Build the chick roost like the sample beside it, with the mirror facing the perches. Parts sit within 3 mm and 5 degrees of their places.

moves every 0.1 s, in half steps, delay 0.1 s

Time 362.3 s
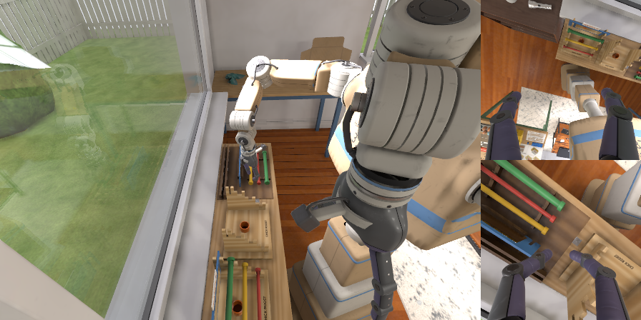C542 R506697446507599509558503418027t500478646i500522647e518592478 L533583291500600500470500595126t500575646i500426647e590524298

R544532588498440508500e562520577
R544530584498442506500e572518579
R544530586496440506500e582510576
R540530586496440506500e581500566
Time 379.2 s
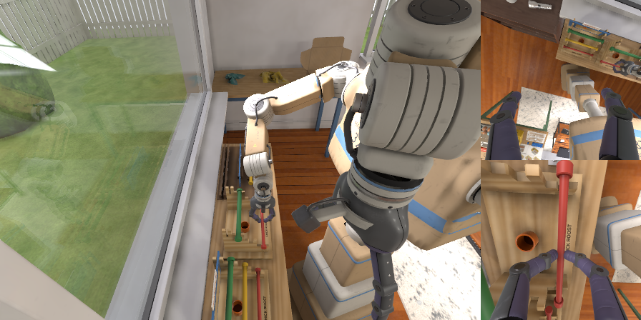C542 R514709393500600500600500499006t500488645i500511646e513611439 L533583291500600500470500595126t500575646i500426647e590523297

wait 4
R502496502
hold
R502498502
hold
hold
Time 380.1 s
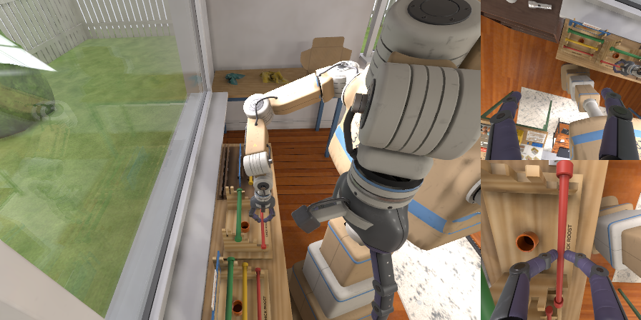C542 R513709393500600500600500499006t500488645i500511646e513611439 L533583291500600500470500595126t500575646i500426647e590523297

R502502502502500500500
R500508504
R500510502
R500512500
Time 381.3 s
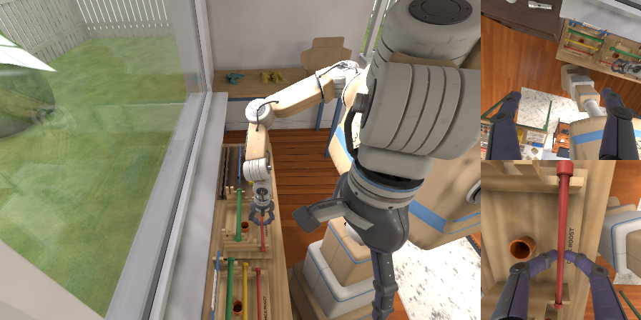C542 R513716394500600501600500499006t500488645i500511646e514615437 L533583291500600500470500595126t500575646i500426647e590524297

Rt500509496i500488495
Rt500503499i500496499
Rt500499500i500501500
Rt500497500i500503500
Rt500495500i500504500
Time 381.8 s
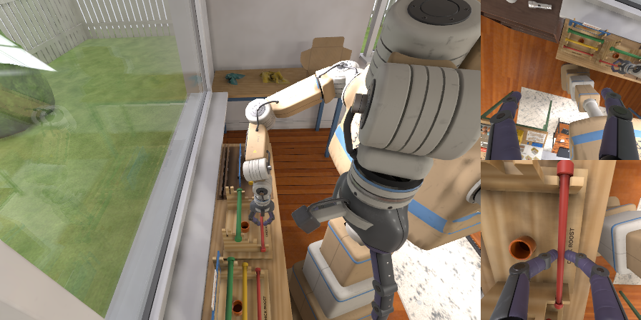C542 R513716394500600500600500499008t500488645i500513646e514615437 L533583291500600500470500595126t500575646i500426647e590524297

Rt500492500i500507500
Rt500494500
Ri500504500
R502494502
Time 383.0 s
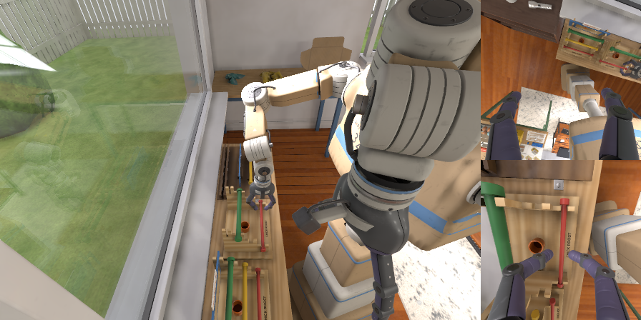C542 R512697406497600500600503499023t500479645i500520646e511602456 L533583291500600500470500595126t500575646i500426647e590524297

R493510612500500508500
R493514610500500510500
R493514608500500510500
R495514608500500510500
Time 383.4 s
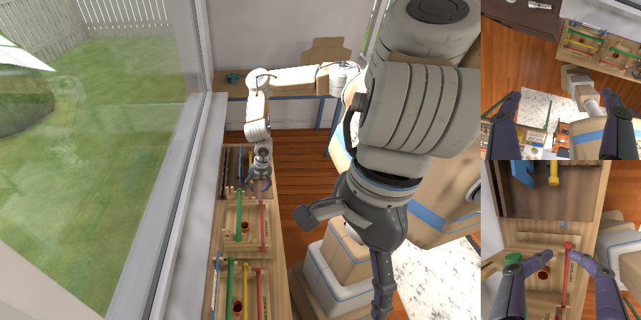C542 R510699428491600500600509498023t500479645i500520646e517601473 L533583291500600500470500595126t500575646i500426647e590524297

R493514610500500510500
R495516608500500510500
R495516608500500510500
R493514608500500510500
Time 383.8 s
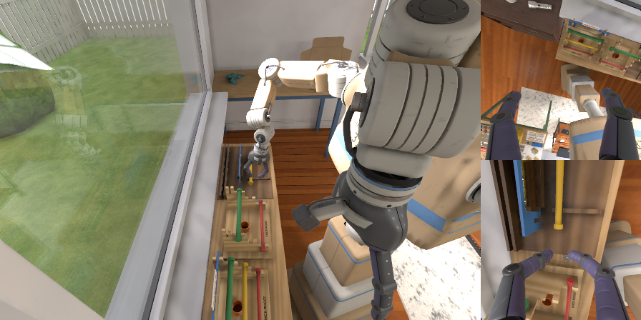C542 R509703455483599500599517498023t500479645i500520646e536599498 L533583291500600500470500595126t500575646i500426647e590524297

R493514610500500510500
R493516604500500510500
R494524592500498508500
R497532568500498506500
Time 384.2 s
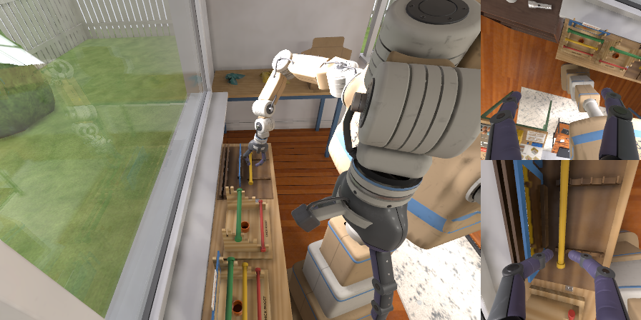C542 R507707476477597501597523498023t500479645i500520646e546597506 L533583291500600500470500595126t500575646i500426647e589524297

R500536536500500504500
R503534512e481514487
R504516500
R502502498
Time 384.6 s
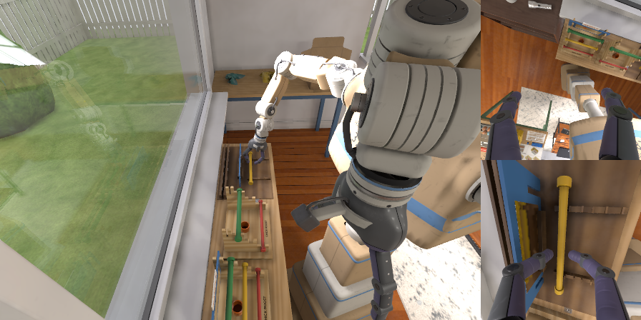C542 R506715486475597500597525499024t500479645i500520646e546599506 L533583291500600500470500595126t500575646i500426647e589524297

hold
hold
hold
hold
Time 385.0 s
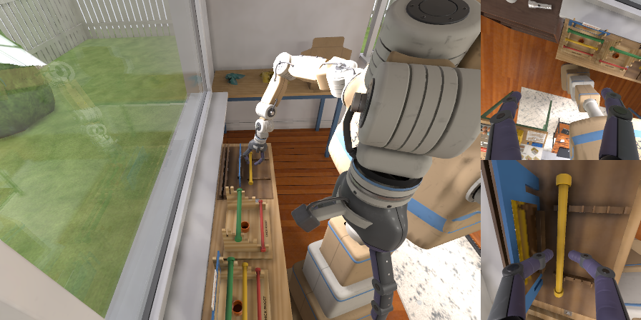C542 R506716486475597500597525499024t500479645i500520646e546599505 L533583291500600500470500595126t500575646i500426647e590524297

hold
R502496496
hold
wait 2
R500508498500500502500
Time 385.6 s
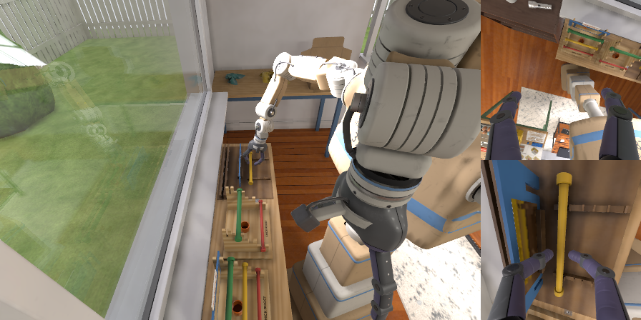C542 R506716486475597500597525499024t500479645i500520646e546599505 L533583291500600500470500595126t500575646i500426647e589524297

R498520498
R496526498
R496522498
R498510498
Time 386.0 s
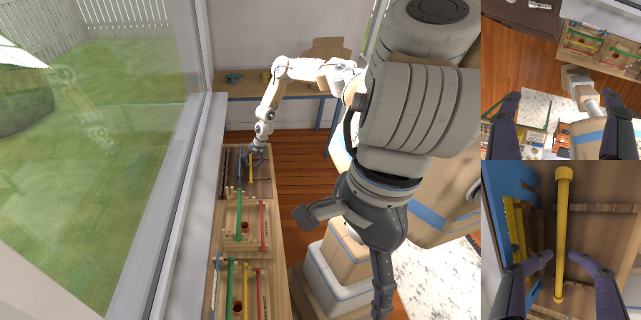C542 R505721486474597500597526499024t500479645i500520646e543603503 L533583291500600500470500595126t500575646i500426647e589524297

hold
hold
hold
R502498498
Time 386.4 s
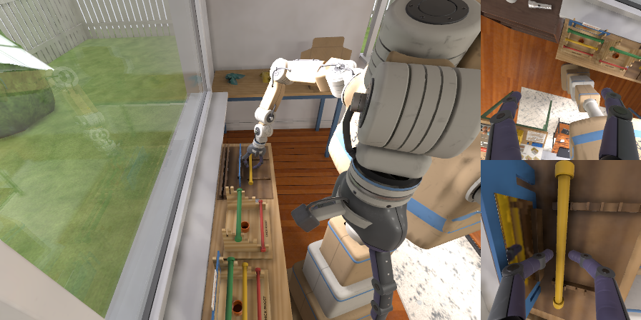C542 R505722485474597500597526499024t500479645i500520646e542603502 L533583291500600500470500595126t500575646i500426647e590524297

Rt500504501i500496501
hold
Ri500495500
Rt500505500i500494500
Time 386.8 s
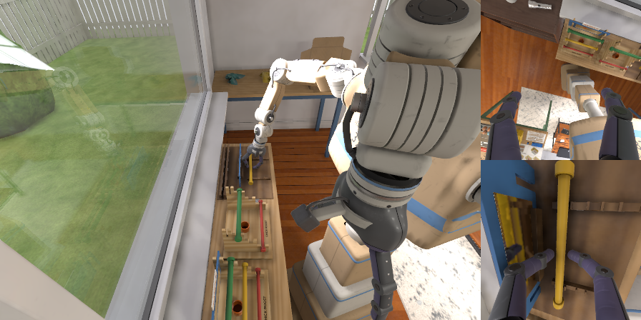C542 R505722485474597500597526499019t500482646i500518647e542603502 L533583291500600500470500595126t500575646i500426647e589524297

Rt500506500i500494500
Rt500506500i500494500
Rt500503499i500495498
Rt500507496i500489494
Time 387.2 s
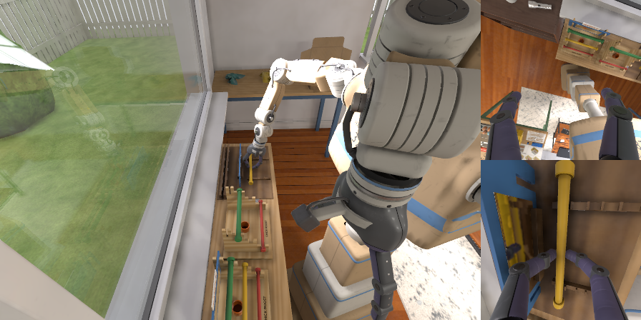C542 R505722485474597500597526499011t500486647i500514648e542603502 L533583291500600500470500595126t500575646i500426647e589524297

Rt500511494i500483491
Rt500512494i500482491
R502490500t500512495
R502480498i500483493
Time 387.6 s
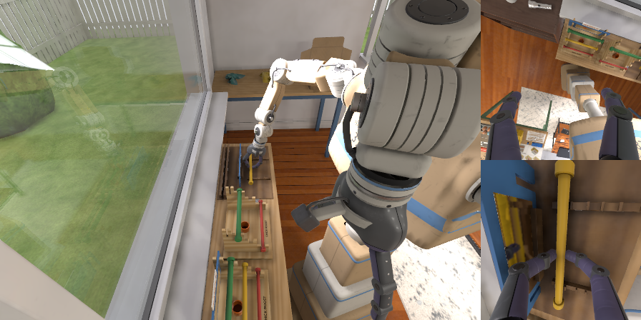C542 R505722485474597500597526499009t500486646i500513646e542603502 L533583291500600500470500595126t500575646i500426647e589524297

R504466498
R504454500
R502452500
R502460500
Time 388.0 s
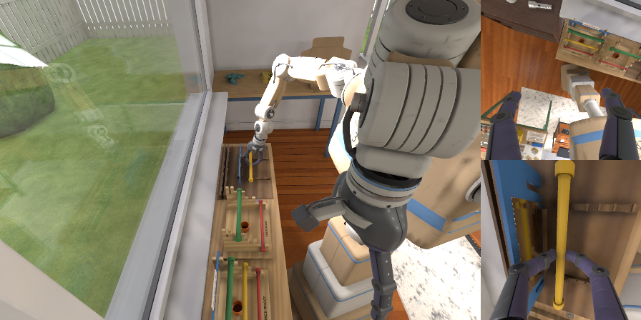C542 R505716485474597500596526499009t500487646i500513646e545599505 L533583291500600500470500595126t500575646i500426647e590524297

R502476500
hold
hold
R504496498
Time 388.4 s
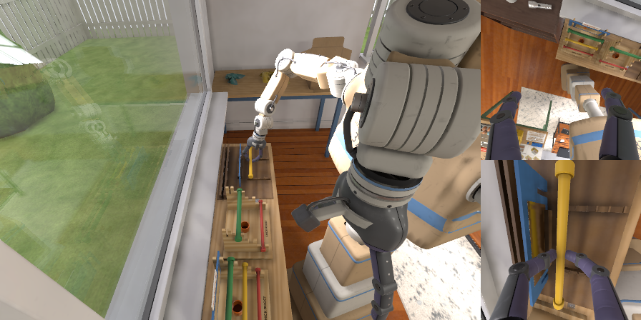C542 R505711485474597500597526499009t500487646i500513646e548597507 L533583291500600500470500595126t500575646i500426647e589524297

hold
hold
R502482498
R502464494
R501440480498500502500
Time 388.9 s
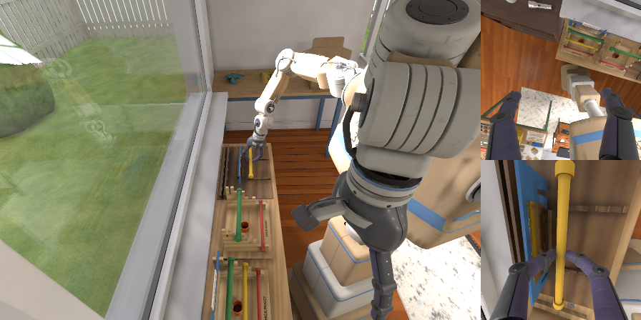C542 R505708485474597500597526499009t500487646i500513646e550595508 L533583291500600500470500595126t500575646i500426647e589524297

R504424460
R503428434500500504500
R502444412
R501462396500500504500
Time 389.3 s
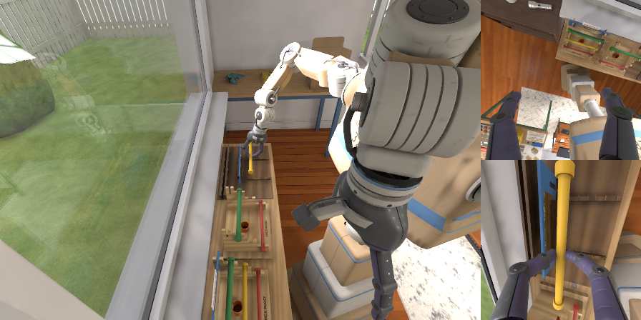C542 R505696477472596500596528498009t500487646i500513646e553592510 L533583291500600500470500595126t500575646i500426647e589524297

R501478394500500506500e424512452
R503484388
R501486390500500504500
R503490388500500506500
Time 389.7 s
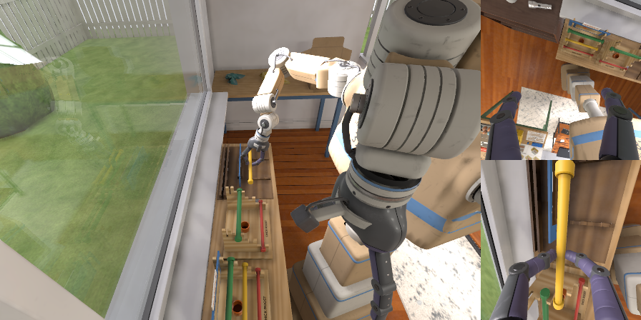C542 R504690454469595500595531499009t500487646i500513646e537594500 L533583291500600500470500595126t500575646i500426647e589524298

R505492388500500506500
R505490388500502504500e420512372
R503490390498502504500e431490359
R505490390498500504500e447470350
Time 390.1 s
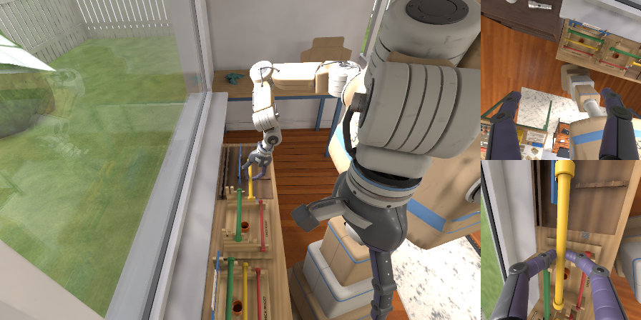C542 R503688427465594500594535499009t500487646i500513646e514597468 L533583291500600500470500595126t500575646i500426647e590524297

R505490392500500504500e463464346 Le498500502
R503492392500502506500e483476355
R503498396500500506500e500490374
R504526420500500504500e508522414
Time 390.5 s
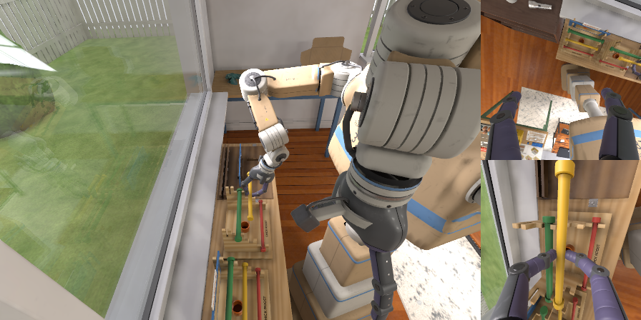C542 R503687404461592501592539498009t500487646i500513646e509592437 L533583291500600500470500595126t500575646i500426647e590523297

R504552448e511542447
R503552476
R504538494
R504518502
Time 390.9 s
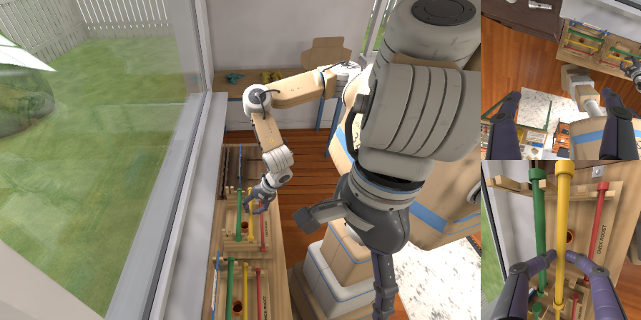C542 R503696393460591501591541498009t500487646i500513646e511598429 L533583291500600500470500595126t500575646i500426647e590523297

hold
hold
hold
hold
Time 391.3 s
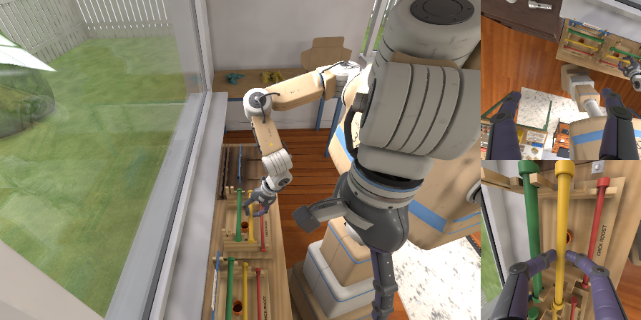C542 R503698393459591501591541498009t500487646i500513646e511600429 L533583291500600500470500595126t500575646i500426647e590523297

hold
R502498502
R502498504
hold
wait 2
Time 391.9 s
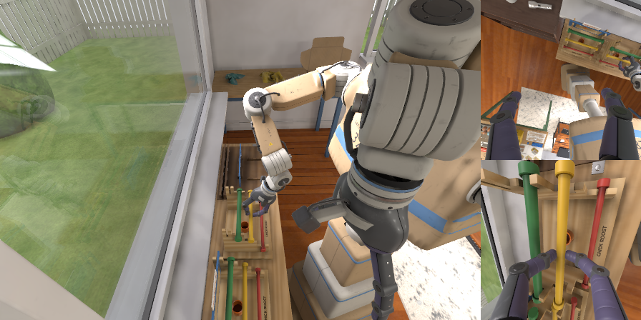C542 R503699394459591500591541498009t500487646i500513646e511600430 L533583291500600500470500595126t500575646i500426647e590523297

R500504502
R500510502
R502512502
R504512502
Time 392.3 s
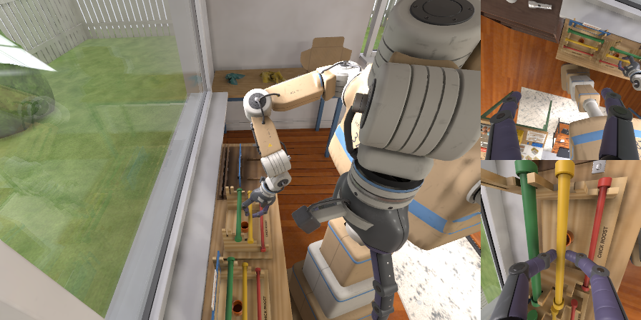C542 R502700394459591501591541498009t500487646i500513646e511601430 L533583291500600500470500595126t500575646i500426647e590523297

R502514502
R502516500
R502516500
R502514502
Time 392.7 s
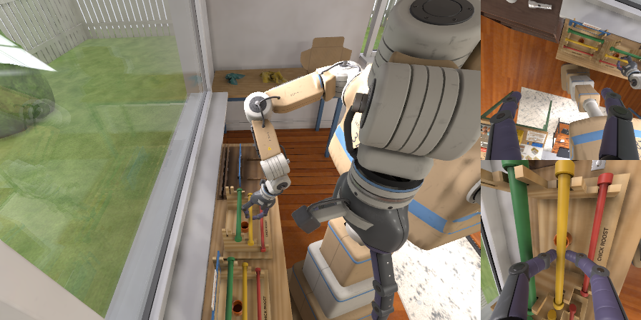C542 R502704394460591501591540498009t500487646i500513646e512604430 L533583291500600500470500595126t500575646i500426647e590523297

R502508500
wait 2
R502498502t500509496i500487495
Rt500503499i500495499
Rt500499500i500501500
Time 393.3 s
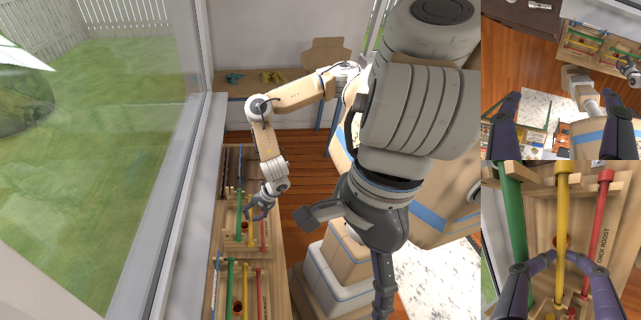C542 R502706394459591500591541498009t500487646i500513646e513606430 L533583291500600500470500595126t500575646i500426647e590523297

R502498502502500502500t500497500i500503500
Rt500495500i500505500
R502498500500500500500t500494500i500506500
hold
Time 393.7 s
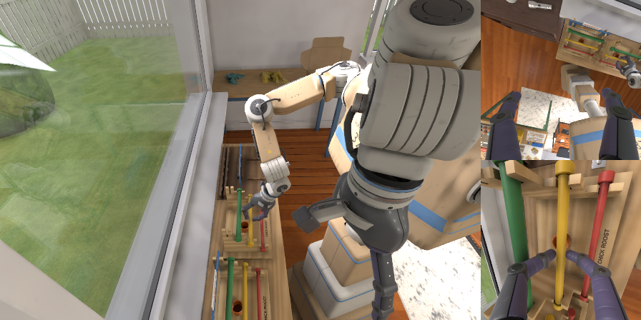C542 R502706394459591501591541499017t500482646i500516647e513606430 L533583291500600500470500595126t500575646i500426647e590523297

Rt500498500i500503500
R504494502i500501500
R510482502
R512466501
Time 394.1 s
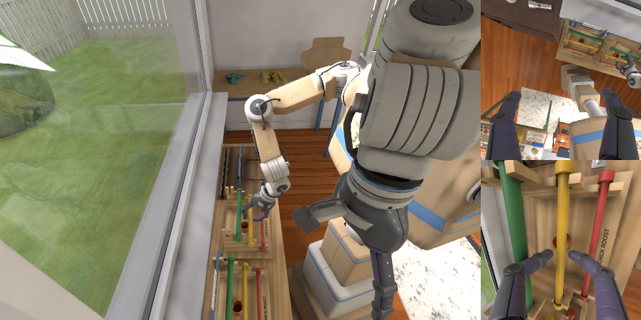C542 R503706394459591501591541498024t500479646i500520647e512605430 L533583291500600500470500595126t500575646i500426647e590523297

R508438508
R503420520500500498500
R493432556502500492500
R486458591501500488500e485452609
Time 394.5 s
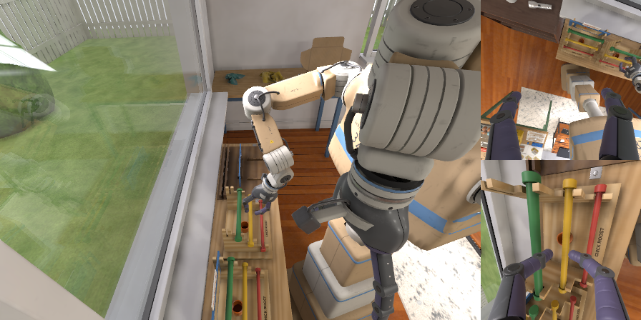C542 R504692397460592500592540499024t500479646i500520647e510595437 L533583291500600500470500595126t500575646i500426647e590523297

R483480609499500486500e500464630
R481490613499500486500
R483494611501500484500
R485496609501500484500
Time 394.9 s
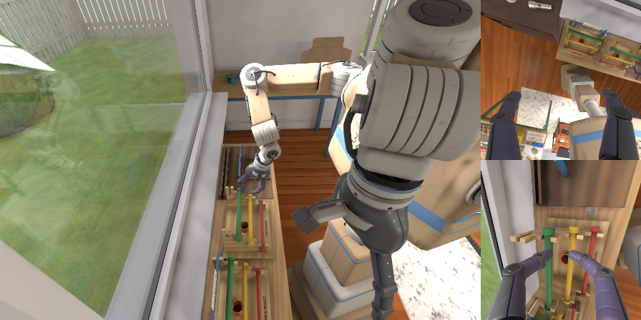C542 R500689418469595500595531498024t500479646i500520647e511590459 L533583291500600500470500595126t500575646i500426647e590523298

R483496609499500486500
R483498611501500486500
R483496611501500486500
R483496611501500486500
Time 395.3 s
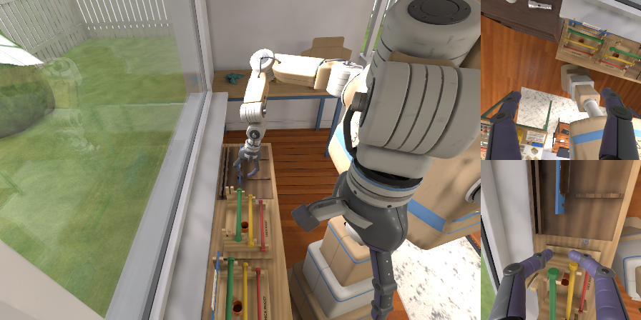C542 R497689442480598500598520498024t500479646i500520647e522588484 L533583291500600500470500595126t500575646i500426647e590523298

R483496611501498486500
R483498609501498486500
R483498609501500486500e525510523
R485502601501500488500
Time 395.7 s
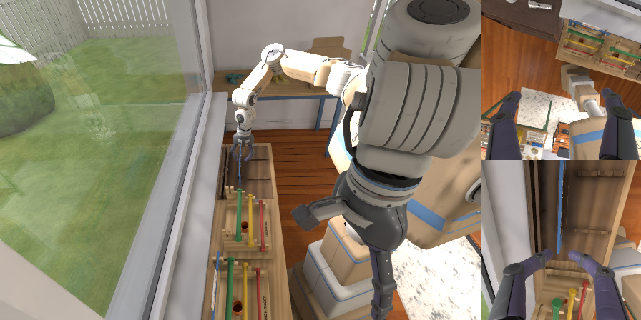C542 R493689467491600500600509499024t500479646i500520647e532588497 L533583291500600500470500595126t500575646i500426647e590524298

R490530579502500490500
R493554554502500494500
R497552526
R500536508
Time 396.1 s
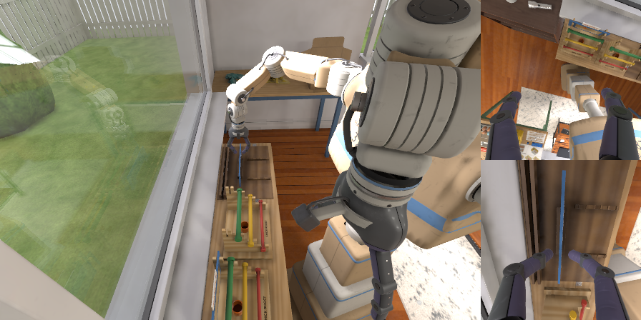C542 R491696485500600500600500499024t500479646i500520647e533592497 L533583291500600500470500595126t500575646i500426647e590523297

R504518500
hold
hold
hold
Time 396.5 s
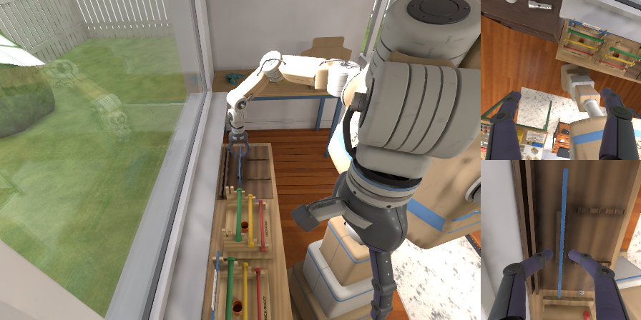C542 R490702486500600500600500499024t500479646i500520647e531594495 L533583291500600500470500595126t500575646i500426647e590523297

hold
hold
hold
R504496496
hold
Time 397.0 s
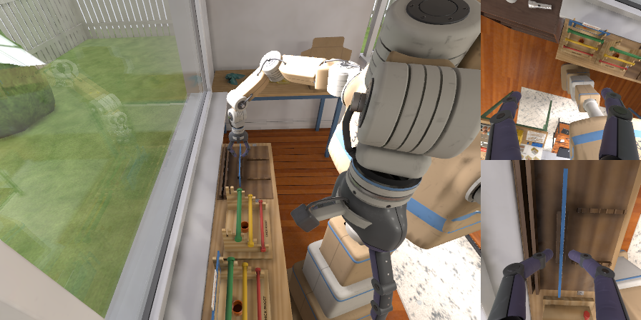C542 R490701486499600500600501499024t500479646i500520647e531594495 L533583291500600500470500595126t500575646i500426647e590523297

hold
hold
R504514498500500498500t500503499i500496499
R506530498t500506498i500490497
R504538498t500503499i500496499
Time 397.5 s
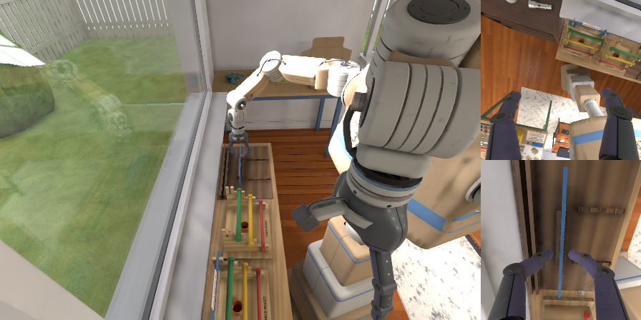C542 R490703486500600500600500499023t500480646i500520647e531595494 L533583291500600500470500595126t500575646i500426647e590523297

R504534500t500506498i500492497
R504518498t500498502i500504502
hold
Rt500496502
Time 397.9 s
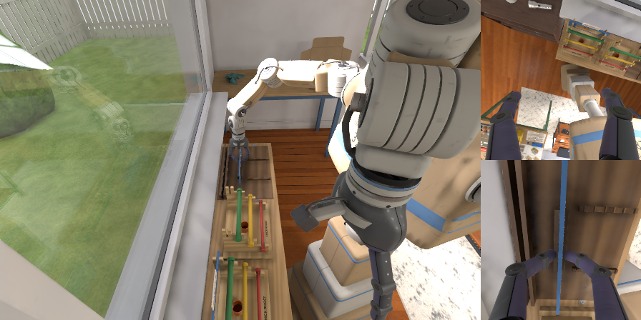C542 R491710486501600500600499499010t500485644i500512644e529600491 L533583291500600500470500595126t500575646i500426647e590523297

R504496500
hold
hold
Rt500506500i500494500
hold
